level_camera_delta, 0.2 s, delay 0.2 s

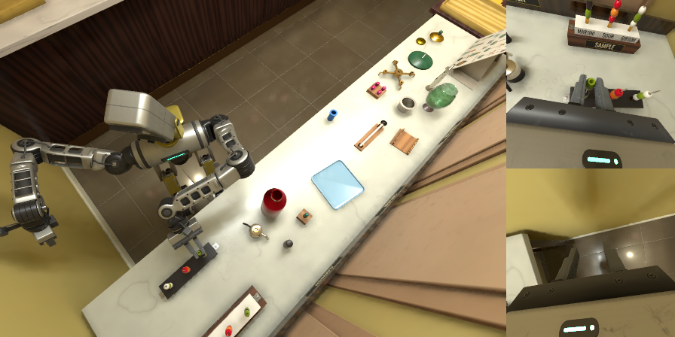R -726 935 95, -30 91 -27, -67 0 74, 45. L -166 928 43, 45 62 -65, -82 0 -57, 17. Base. Camera 1905, 3 92 38, 100 -4 0

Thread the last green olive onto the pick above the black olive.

R500500500 L501506498500500500498 B500500500
